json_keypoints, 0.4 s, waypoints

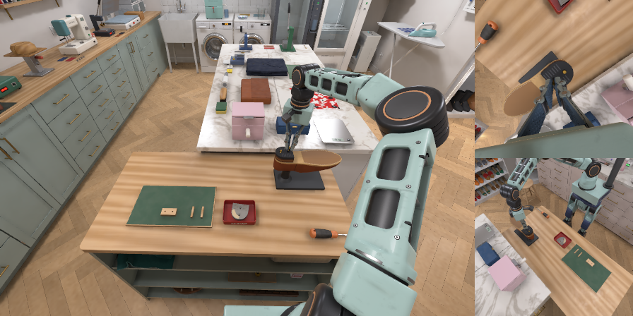R 647 -67 219, 0 0 -100, 42 91 0, 8. Base. Camera 2 136 765, 72 1 -69, 2 -100 0
{"arm": {"points": [646.5, -66.8, 339.2, 640.8, -79.9, 219.2, 652.5, -54.8, 219.1]}, "base": [0.0, 0.0, 0.000]}

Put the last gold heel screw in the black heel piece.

{"arm": {"points": [646.7, -66.8, 335.2, 642.1, -76.7, 215.2, 651.2, -58.0, 215.1]}, "base": [0.6, 1.0, 0.000]}
